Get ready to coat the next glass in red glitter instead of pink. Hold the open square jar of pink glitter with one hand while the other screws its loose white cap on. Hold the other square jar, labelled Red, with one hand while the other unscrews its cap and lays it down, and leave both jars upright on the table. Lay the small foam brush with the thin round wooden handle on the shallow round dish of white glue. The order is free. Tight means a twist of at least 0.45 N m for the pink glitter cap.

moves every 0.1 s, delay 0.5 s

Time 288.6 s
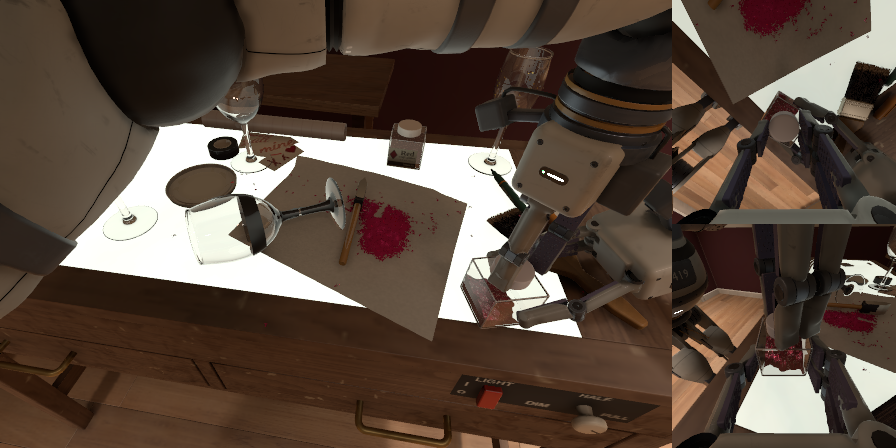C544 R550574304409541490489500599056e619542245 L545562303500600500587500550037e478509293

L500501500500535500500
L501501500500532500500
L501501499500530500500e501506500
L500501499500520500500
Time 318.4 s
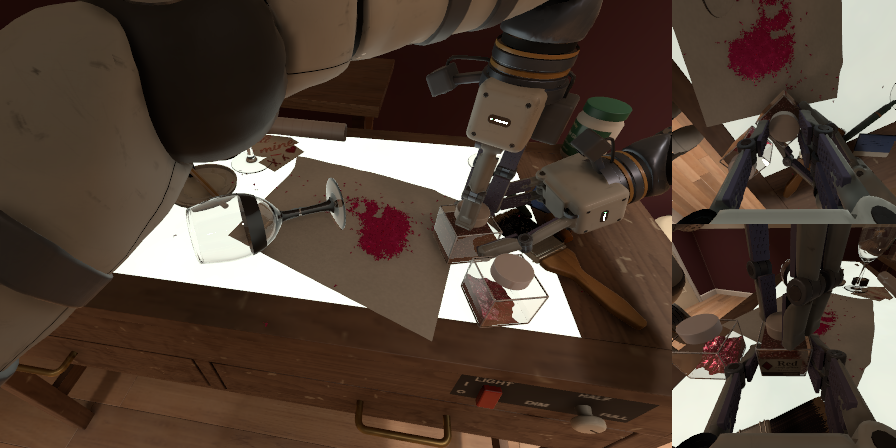C544 R546574326409540489488500599056e603529269 L541562325500600500545500590036e483513292

L500500500500449500500
R501501500500500500500 L500500500500449500500
L500500500500450500500e499499500
L500500500500449500500
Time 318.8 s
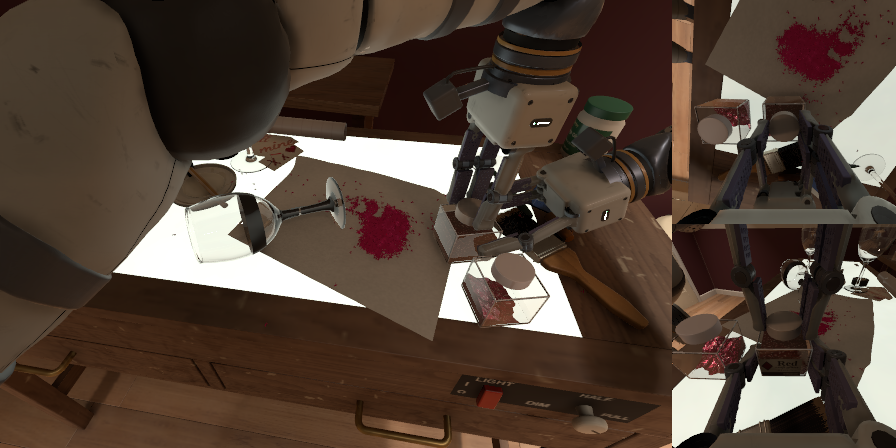C544 R546574326409540489488500599056e603528268 L541562325500600500479500598036e484512291

L500500500500449500500
L500500500500449500500
L500500500500449500500e498500500
L500500500500449500500
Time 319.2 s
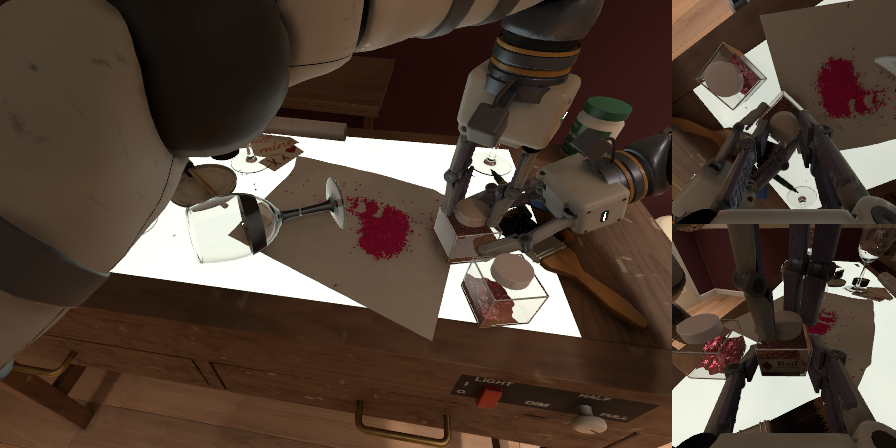C544 R546574326409540489488500599056e602529269 L541562325500600500417500556036e484512291

L500500500500450500500
L500500500500450500500
L500500500500450500500
L500500500500449500500
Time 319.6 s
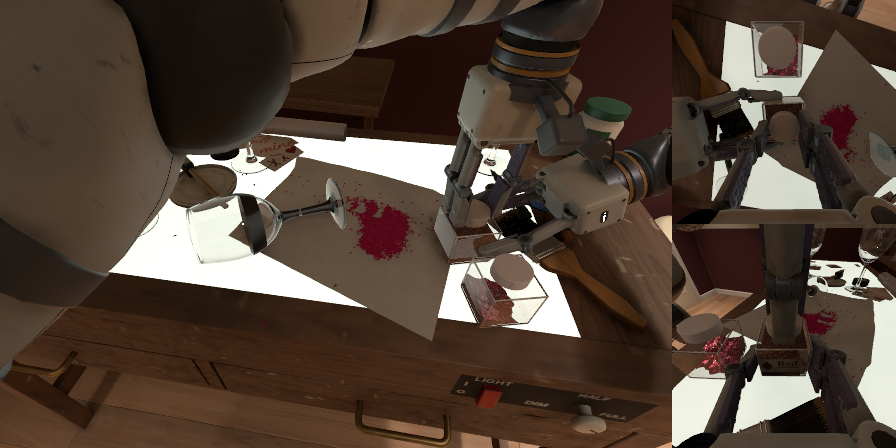C544 R546574326409540489488500599056e602529269 L541562325500600500402500481036e484511290

L500500500500449500500e498497499
L500500500501453500500
L500500500500471500500
hold
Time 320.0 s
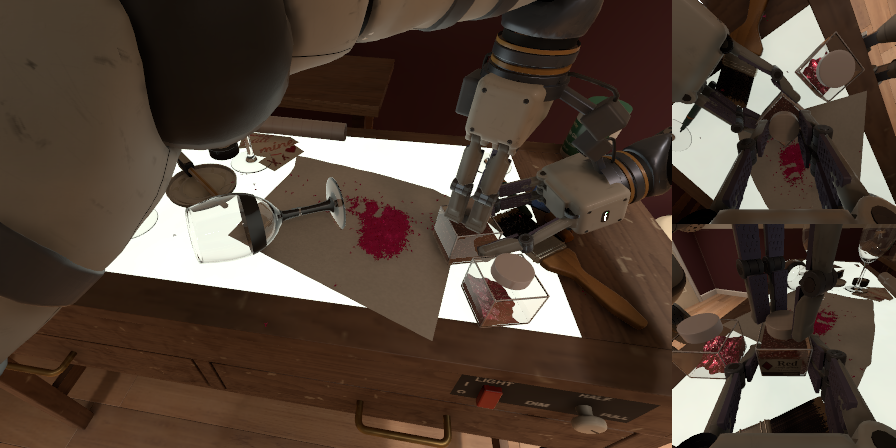C544 R546574326409540489488500599056e603529269 L541562325500600500451500413036e484509290

hold
L500500501500500500500
hold
L500500500
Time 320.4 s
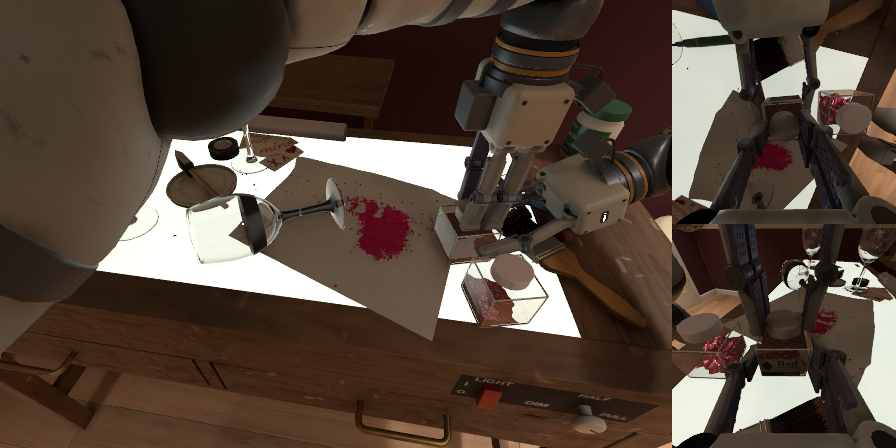C544 R546574326409540489488500599056e602529269 L541562325500600500513500401036e484508289

hold
hold
hold
hold
